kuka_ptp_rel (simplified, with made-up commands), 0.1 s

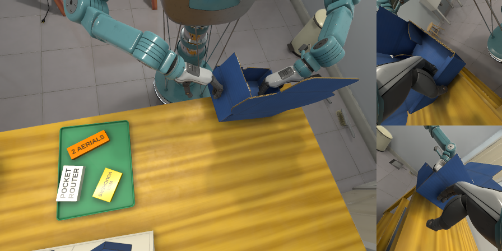R joints 31 40 -30 111 74 -60 -42, 461 -129 915, 22 22 -95, 25 93 27, 64, tips 15 9 124, 21 86 125, 5 91 125. L joints 48 41 -55 97 76 -62 -57, 475 144 845, 22 3 -98, 4 100 4, 13, tips 15 -32 124, 22 -60 125, 4 -60 125. Torso joints 317. Base. Camera 719 -303 1449, -28 19 -94, 23 97 12

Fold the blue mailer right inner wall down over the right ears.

R: PTP_REL {A1 -2.87, A2 0.21, A3 1.28, A4 -1.03, A5 2.27, A6 3.06, A7 -3.13}
R: GRIP(77.7)
R: SET_index({index_x -1.1, index_y -0.1, index_z 0.6})
R: SET_middle({middle_x 0.0, middle_y -0.9, middle_z 0.4})
L: GRIP(3.2)
L: SET_index({index_x 0.0, index_y 2.1, index_z -0.3})
L: SET_middle({middle_x 0.0, middle_y 2.3, middle_z -0.2})
